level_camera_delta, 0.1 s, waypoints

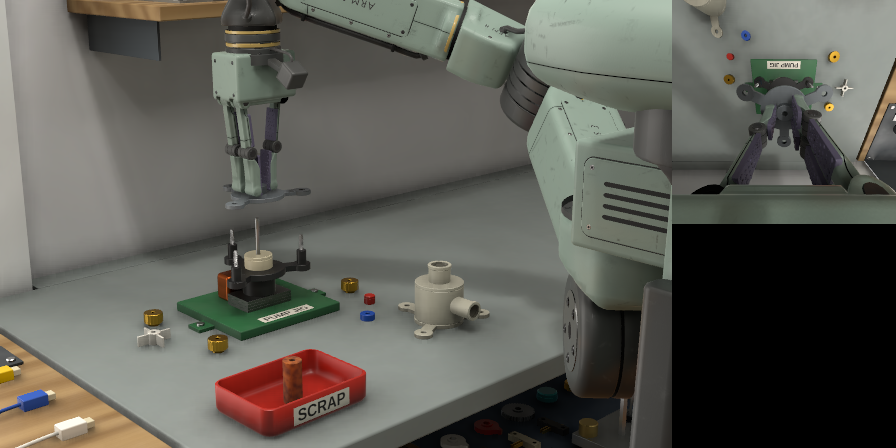R -96 272 1186, 0 100 -1, -76 0 -65, 19. Camera 444, 0 27 96, 100 1 0

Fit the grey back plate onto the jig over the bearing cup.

R496529503501500500492
